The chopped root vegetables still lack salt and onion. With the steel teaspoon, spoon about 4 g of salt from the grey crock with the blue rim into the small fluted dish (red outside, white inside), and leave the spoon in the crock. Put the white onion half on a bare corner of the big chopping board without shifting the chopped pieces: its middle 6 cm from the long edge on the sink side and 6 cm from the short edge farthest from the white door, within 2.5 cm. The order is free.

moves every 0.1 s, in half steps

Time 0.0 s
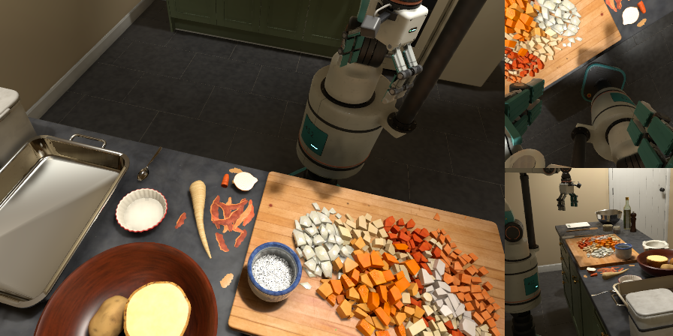C552 R564598387500600500448500585120e599527503

R501498504500500500497
R491508503500502500500
R473526500500506500492
R453548498500510500500
R437564495500514500494
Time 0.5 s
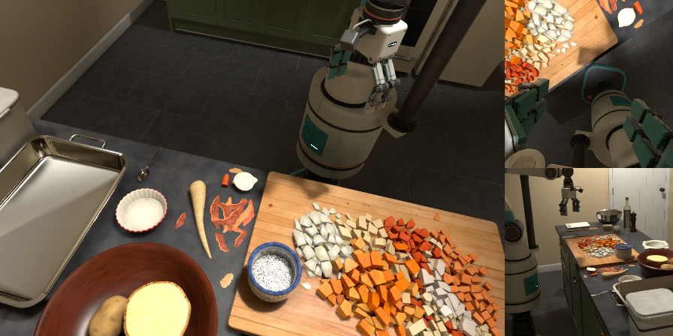C552 R556607386500600500453500588109e599526499

R428574495500516500500
R425576493499516502494
R424576495499516502500
R426576496499516502494
R426574496499516502500
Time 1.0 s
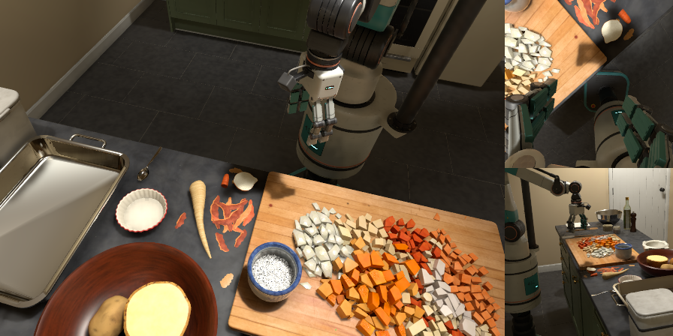C552 R536629383501600500467500594094e595522480

R425574493499516502494
R425576493499516502500
R426576494501516503495
R426576494501516503500
R428576495499516502497
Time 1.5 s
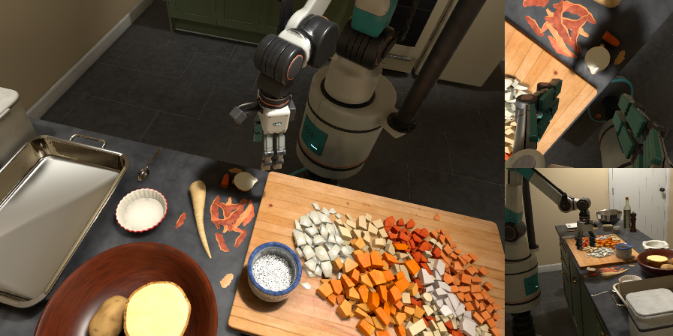C552 R515651381500600500482500598081e578523458

R437578495499514502500
R453582498499512502500
R471574499
R489558503500502500500
R499534504
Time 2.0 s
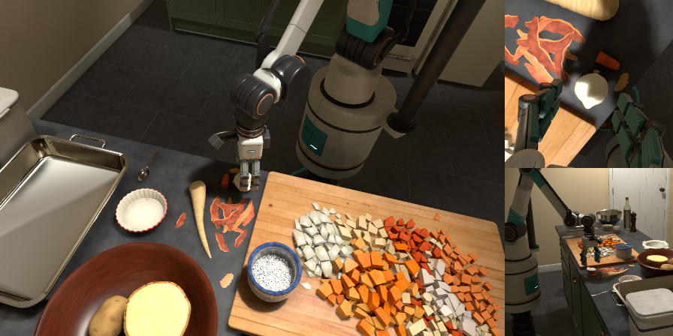C552 R505671380500600500489500599080e562530442

R501510503
hold
hold
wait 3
R501496504
hold
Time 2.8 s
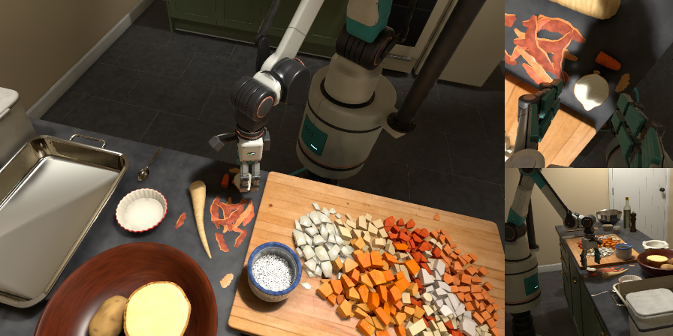C552 R505672380500600500489500599080e561530441

hold
R501500503
R499516502
R499532502
R497538501
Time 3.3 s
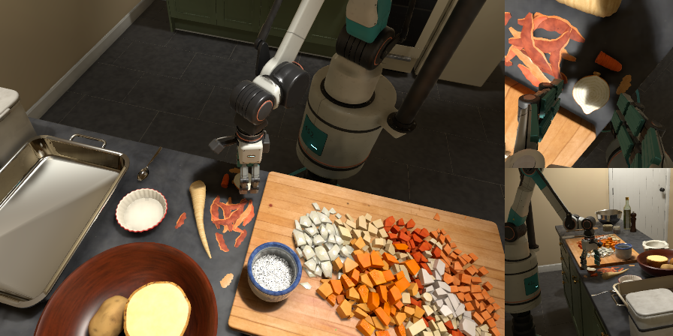C552 R505676380500600500489500599080e558532438

R499536502
R501520503
hold
hold
R501496503500500500467
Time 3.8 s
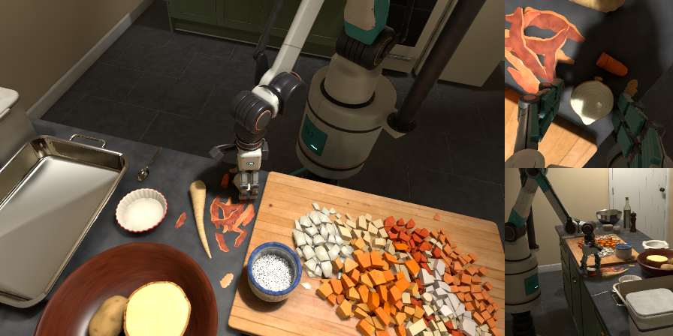C552 R505681380500600500489500599080e555534435

R499498502
hold
hold
hold
hold
R501498503500500500491
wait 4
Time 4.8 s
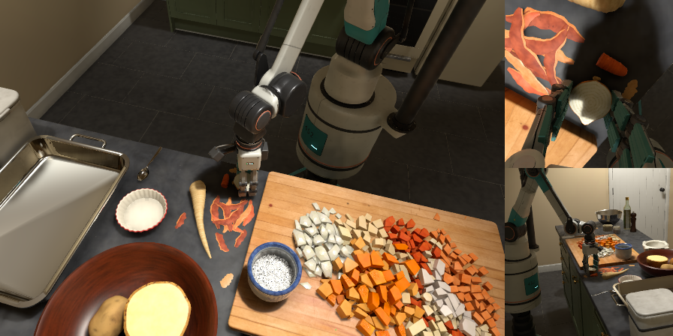C552 R505681380500600500489500599055e555534435

R501476503
R503454503
R515436500
R531432493
R559456485
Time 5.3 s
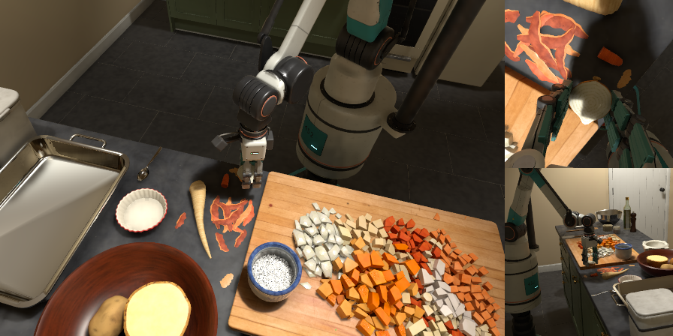C552 R508669379500600500489500599055e564529442

R582488479
R591502476
R589504477
R568502483
R545502489
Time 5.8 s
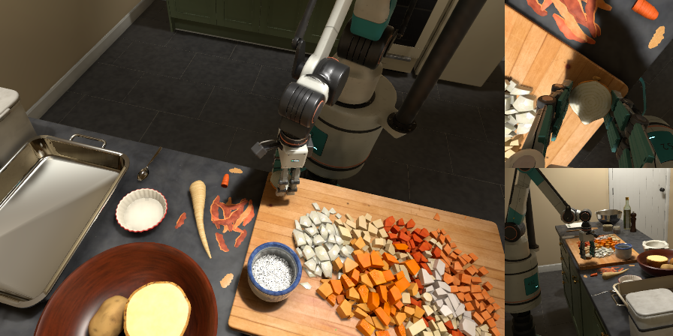C552 R530668373499600500489500599055e572527443

R524500497
hold
hold
hold
R501508503
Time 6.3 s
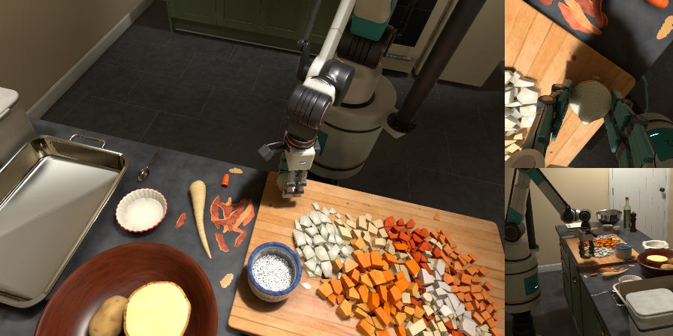C552 R533669372500600500489500599055e573527443

R501520504
R501524504
R501522504500500500517
R503512505
hold
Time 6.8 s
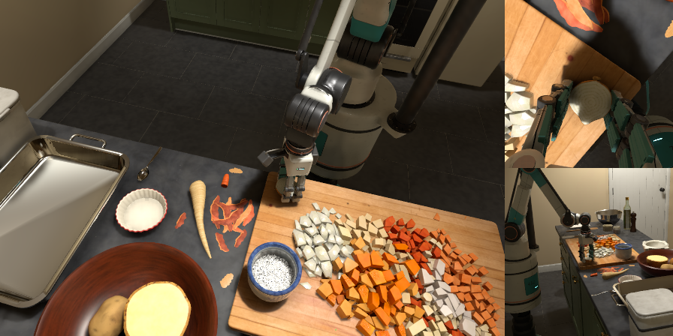C552 R533675373500600500489500599055e570529438

hold
hold
hold
hold
hold
R499476502
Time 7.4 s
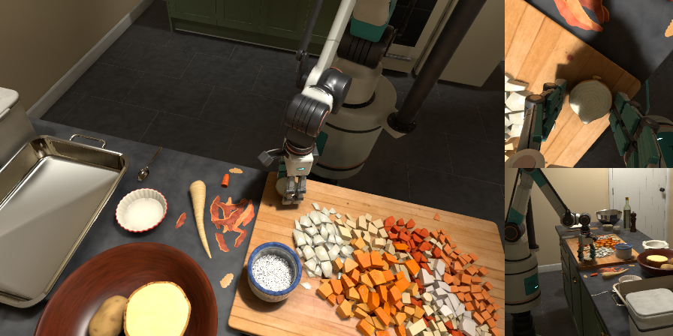C552 R534674373500600500489500599072e570529438

R495452503500504500497
R474444511500516500500
R446448519500530500492
R421468524500544500500
R406488527499552502496
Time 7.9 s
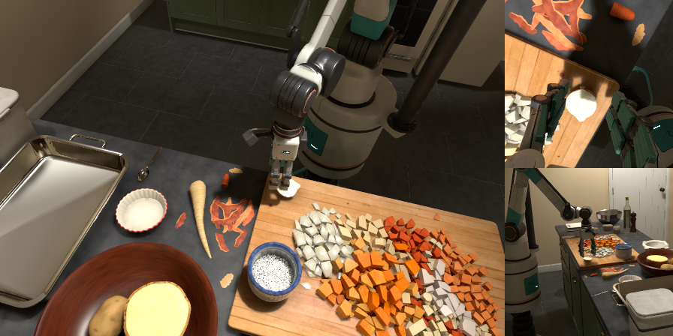C552 R523663376501600500510500600064e572526447

R401498530499556502500
R401498530499556502495
R401498530499556502500
R401498530499558502496
R401498530502558501500
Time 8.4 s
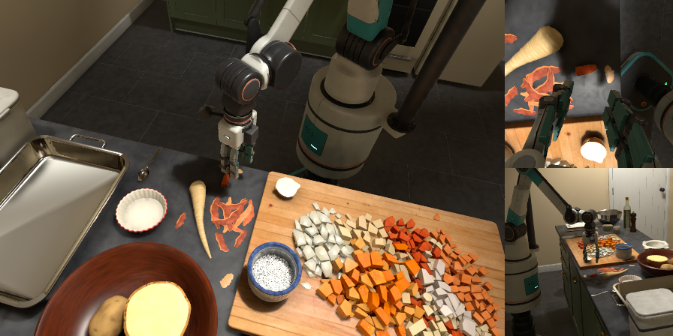C552 R496663383501600499559500581051e562529446

R401498530502556501495
R401498530499556502500
R401496530499556502495
R401498530501556503500
R401498530501556503496
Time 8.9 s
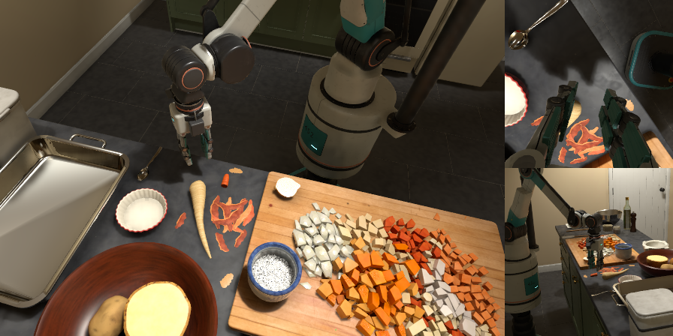C552 R468663390501600500592499539040e548534444

R401498530501556503500
R403498531499556502496
R403502529499554502500
R410512529499552502500
R430538522499540502500
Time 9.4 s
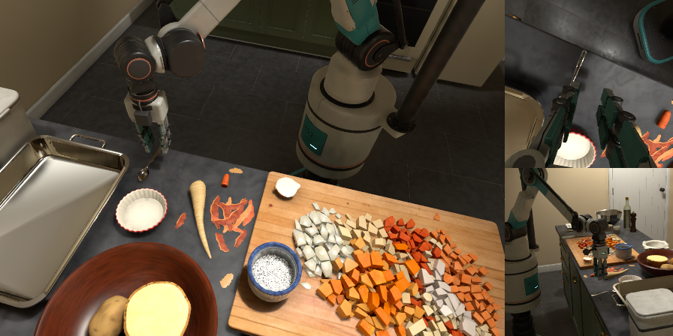C552 R442664398501600500599499488032e533543444

R454558515501526503500
R477558506501514503500
R495544503499504502497
R504522501
R504504501500500500500
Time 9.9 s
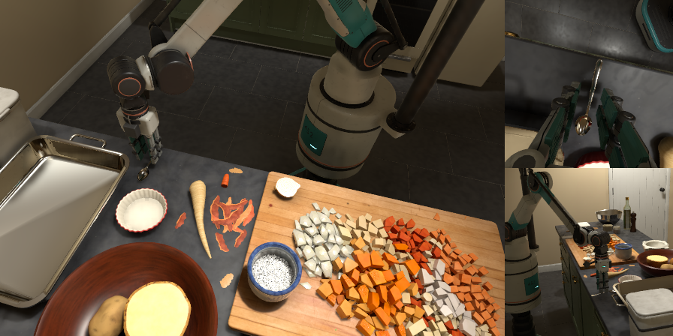C552 R435677400500600500597500475030e524550441

hold
hold
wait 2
R506502502
R510508503
R508512502
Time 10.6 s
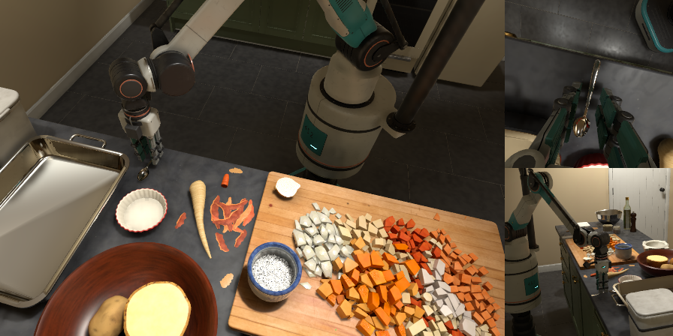C552 R436679400500600500597500475029e524550441

R504514501
R502508501
hold
hold
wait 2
R501500503
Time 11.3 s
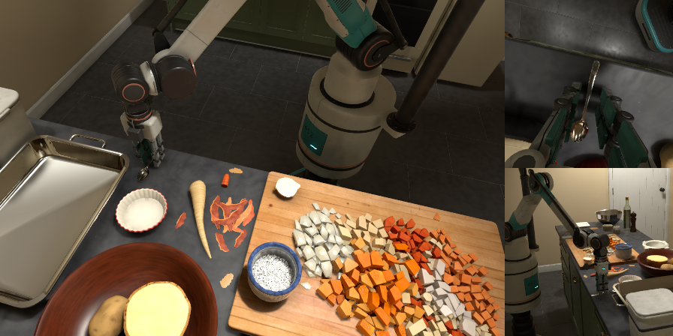C552 R436681400500600500597500475029e523551441

R501504503
R502508501
R502510501
R502508501
R502498501
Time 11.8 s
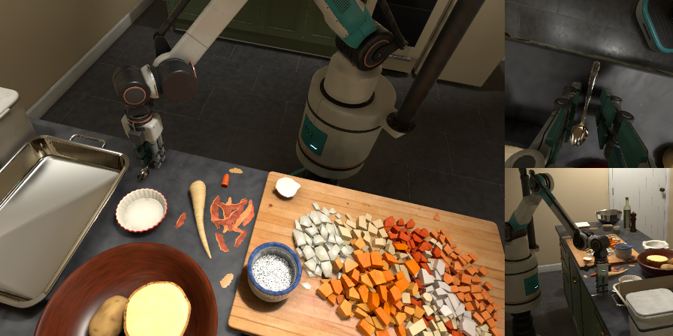C552 R436683400500600500597500475029e522552440

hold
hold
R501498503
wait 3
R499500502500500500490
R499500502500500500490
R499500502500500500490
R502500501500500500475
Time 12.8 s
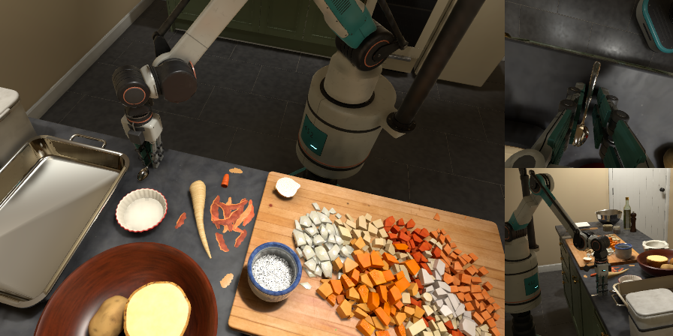C552 R436683400500600500597500475019e522553440

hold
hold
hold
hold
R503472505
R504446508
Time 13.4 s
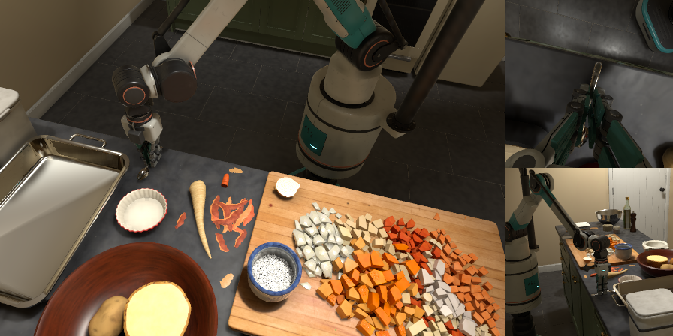C552 R436681400500600500597500475007e523552441

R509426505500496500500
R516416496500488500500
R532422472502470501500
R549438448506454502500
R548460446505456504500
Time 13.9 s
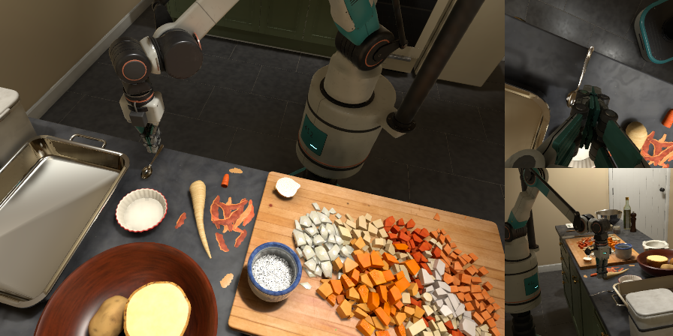C552 R443662395500600502600500496000e535542442

R525482472501476503500
hold
hold
R494506513498508499510
R486516525498518499526
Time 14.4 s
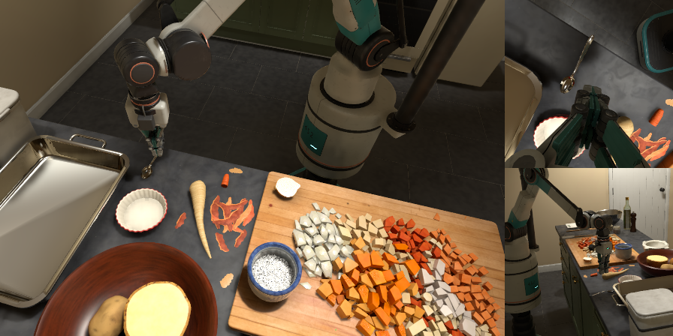C552 R446660392498600503600501504000e537541442

R476530537498526499500
R472542542496530499525
R476550538496524499500
R482552530498516499500
R490542518498510499500
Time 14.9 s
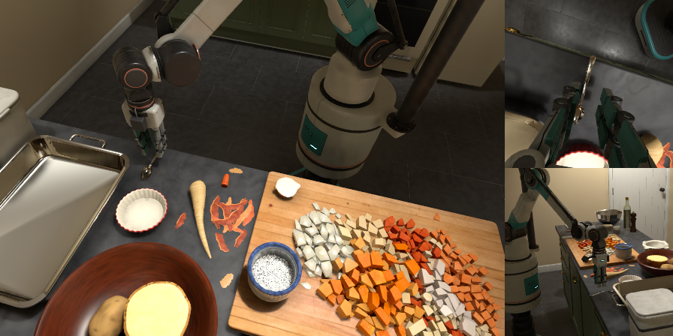C552 R439673401500600500598500482030e528546443

R495530511500508500500
R498514506
R499502502500500500500
hold
hold
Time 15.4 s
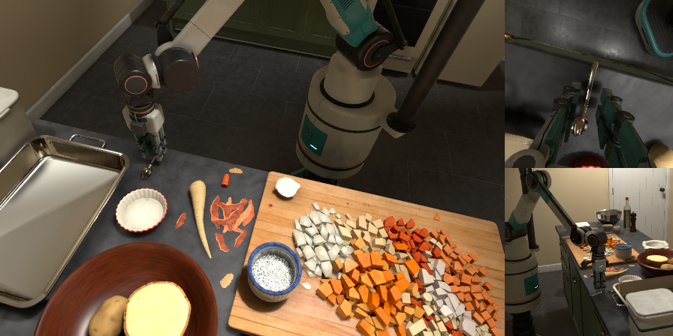C552 R438677402500600500598500479030e526549442

R503498499503502511500
R503500497504502520500
R503510497503502518500
R501520498503500511500
R500516500
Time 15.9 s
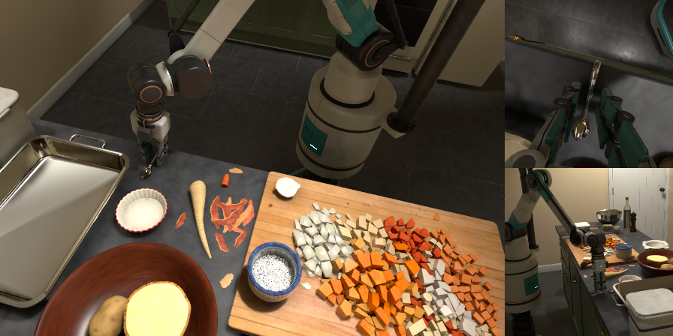C552 R438681401488599503597512478030e528548441

R502502501
hold
hold
hold
R501502503
R501508503
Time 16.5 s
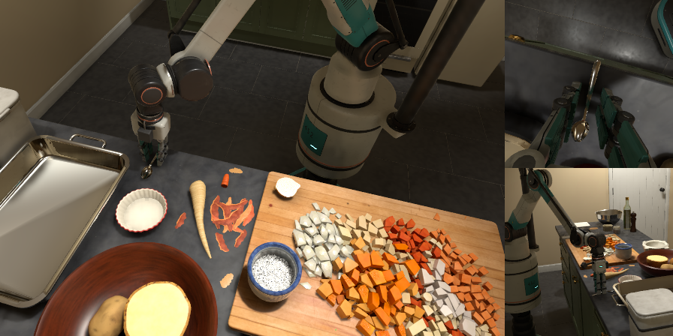C552 R438681401488599503597512478030e527548441

R501508503
R500508500
R502498501
hold
R499498502
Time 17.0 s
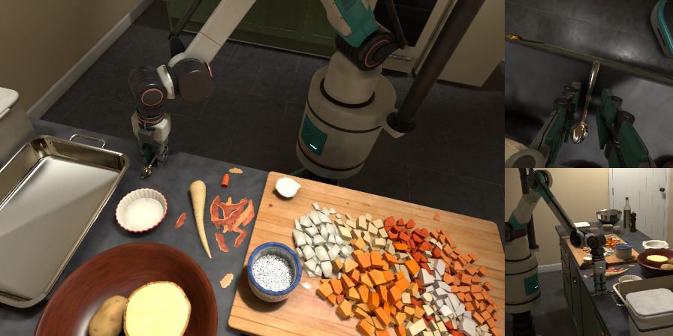C552 R438682401488599503597512478030e527548440

hold
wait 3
R502500501500502500469
R502502501
R499502502
R499500502
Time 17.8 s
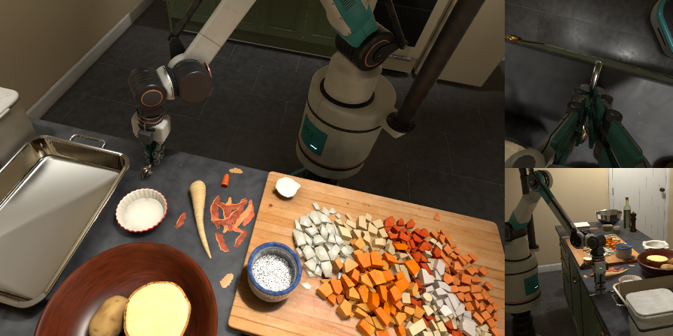C552 R438683401488599503597512477007e527549440

hold
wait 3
R502474501
R502448501500498500500
R507426498500494500500
R514416490500490500500
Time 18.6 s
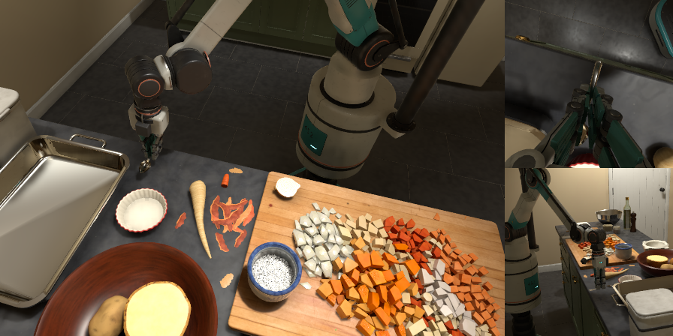C552 R438673401488599503597512480007e531544442

R529422467503474499500
R544436445507456498500
R557452430508446496500
R563462423508440494500
R563466423509438492500
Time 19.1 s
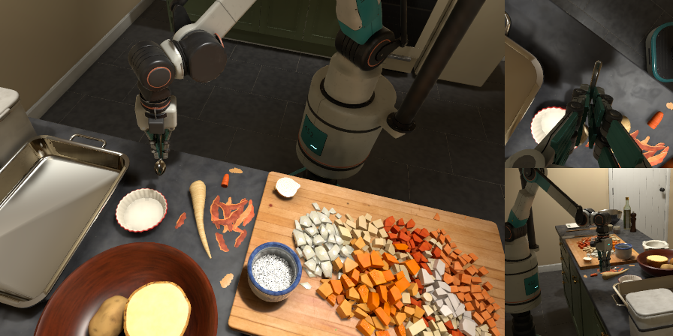C552 R451657386490599504597509521007e543538441

R563466423509438492500
R562468423508438494500
R563470423506438495500
R563474423504440499500
R566478422504440501500
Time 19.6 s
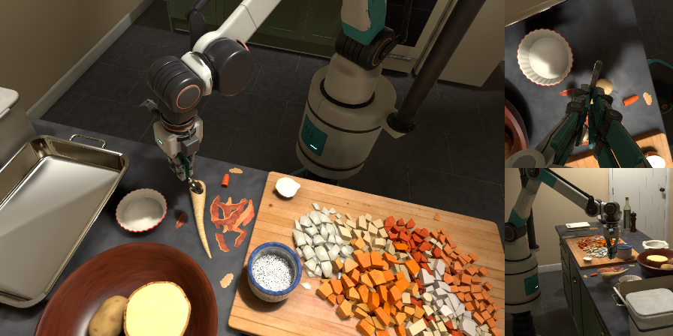C552 R468650364490599507569502572007e551536435

R567482420503438503500
R565484419503438505500
R564486421502438507500
R565486419500438506500
R567486420500442506500
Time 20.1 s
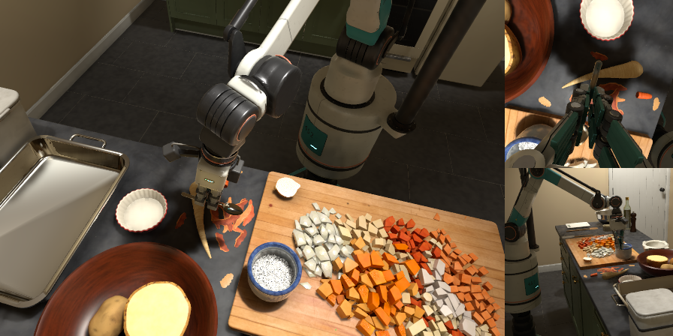C552 R486646341482598502517501599007e560535429

R567488418500444506500
R567492418500450506500
R565494418498456506500
R565494419499460504500
R563494423497466503500
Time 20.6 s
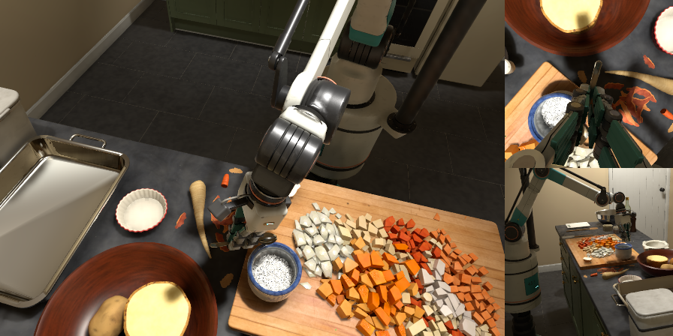C552 R504644317477597494471499596007e566537422

R552496439497476503500
R536498459497482503500
R519496481
R505496497
hold
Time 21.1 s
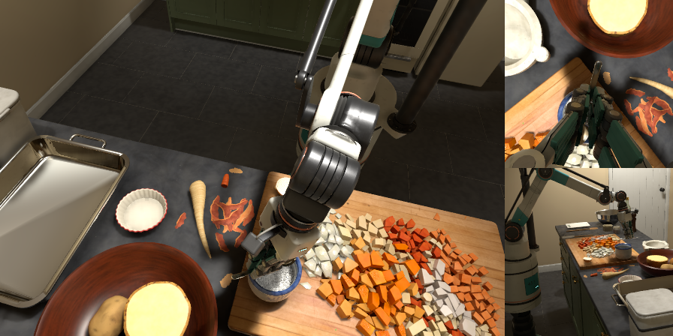C552 R513644307476596489458500591007e568539418

hold
R501500504496500507500
R503502505493500517500
R504504508488500526500
R504504508486500531500
